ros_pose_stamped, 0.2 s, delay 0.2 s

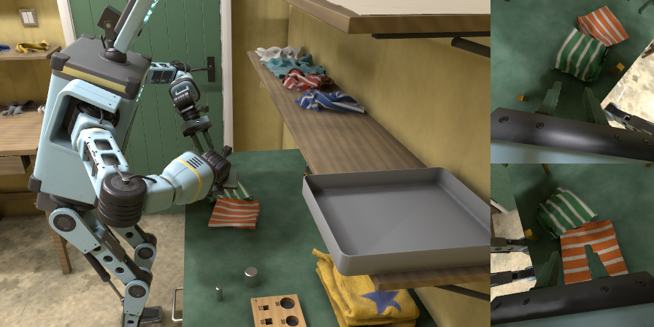R 412 -200 919, 12 63 -77, 98 -20 -1, 41. L 360 97 927, 36 -53 -77, -82 -57 1, 38. Base. Camera 373 -1305 1600, 9 88 -47, 99 -10 0
right_pose: {position: {x: 0.4117, y: -0.2000, z: 0.9189}, orientation: {x: -0.728, y: -0.594, z: -0.263, w: 0.219}}
right_gripper: {position: 0.0414}
left_pose: {position: {x: 0.3603, y: 0.0965, z: 0.9267}, orientation: {x: 0.834, y: -0.433, z: 0.301, w: 0.161}}
left_gripper: {position: 0.0382}
base: {forward: 0.0000, left: 0.0000, turn_left: 0.000}

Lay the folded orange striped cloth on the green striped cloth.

right_pose: {position: {x: 0.4201, y: -0.2069, z: 0.9165}, orientation: {x: -0.796, y: -0.520, z: -0.245, w: 0.188}}
left_pose: {position: {x: 0.3633, y: 0.1047, z: 0.9308}, orientation: {x: 0.835, y: -0.435, z: 0.299, w: 0.157}}
base: {forward: -0.0001, left: 0.0000, turn_left: 0.000}
